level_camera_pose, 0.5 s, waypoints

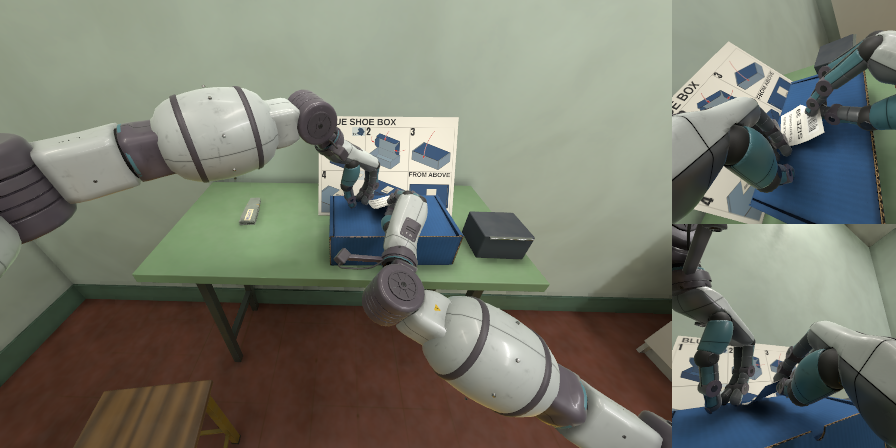R 137 336 516, 1 39 92, 53 -78 32, 0, tips 21 56 151, 32 65 154, 6 63 153. L 58 352 576, 0 100 4, -81 2 -58, 15, tips 21 -41 153, 30 -76 154, 5 -76 155. Base. Head 2 37. Camera 1253, 0 60 80, 100 0 0
R534584379501539592553422532000t500500500i500500500m500500500 L514588394500600504419502442015t500500500i500500500m500500500 B500500500 E500500

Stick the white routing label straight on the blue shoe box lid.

R534584379501538592553422532000t511520491i496479489m500498499 L514593394500600504419502442015
